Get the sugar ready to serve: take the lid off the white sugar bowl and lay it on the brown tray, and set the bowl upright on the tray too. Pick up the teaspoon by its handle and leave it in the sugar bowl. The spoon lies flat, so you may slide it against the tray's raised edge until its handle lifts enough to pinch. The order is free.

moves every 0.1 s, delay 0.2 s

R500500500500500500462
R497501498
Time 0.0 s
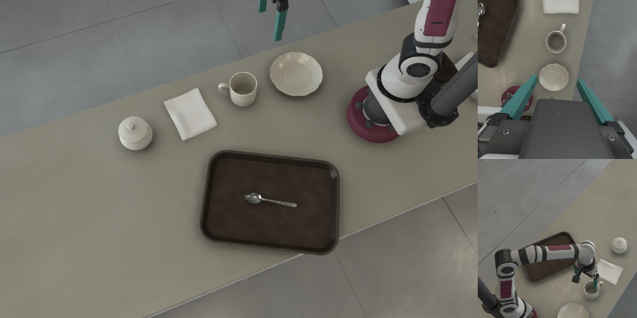C568 R517676406500600500463500593080

R492503496500501501500
R482507491499502503500
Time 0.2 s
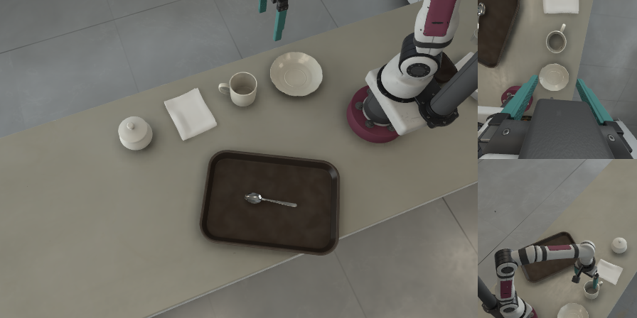C568 R516676405500600500463500593063

R471511485498502506500
R463514481498503507500
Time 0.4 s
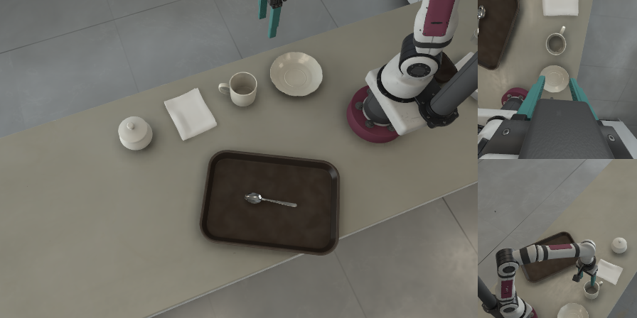C568 R513677404498600500464500593042

R457516478498504508500
R455517476498504509500
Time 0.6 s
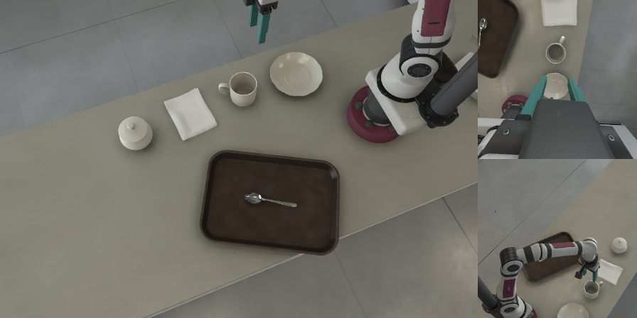C568 R507679401495600499465500594042

R454517476498504510500
R454517476498504510500
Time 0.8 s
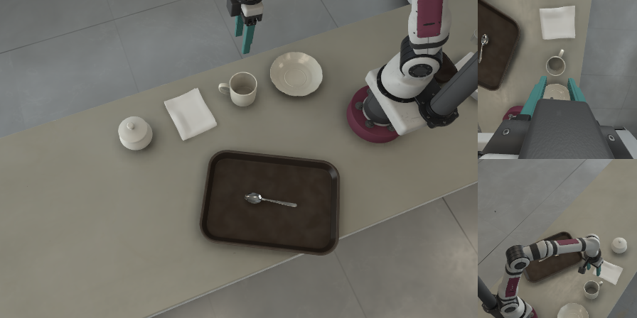C568 R496684395489599498469499595042

R454517476497504510500
R454516477497504510500
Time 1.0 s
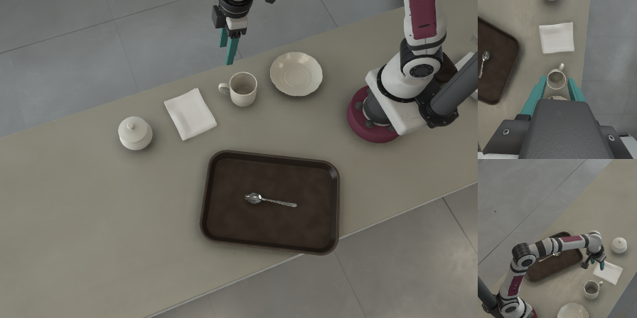C568 R488687391484599497471498596042

R453516477498504510500
R453517476498504510500
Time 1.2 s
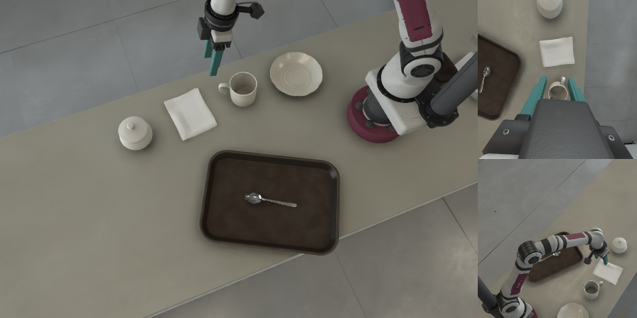C568 R476691384477597496475498597042

R454517476497504510500
R454516477497504510500
